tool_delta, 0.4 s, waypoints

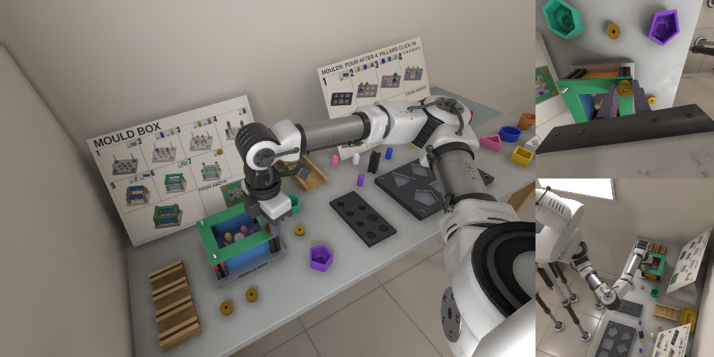R -48 493 378, 0 100 0, 59 0 -81, 25. Base. Camera 597, -7 67 74, 99 11 0

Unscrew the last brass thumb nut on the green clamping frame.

R500500500500500388475 B500500500
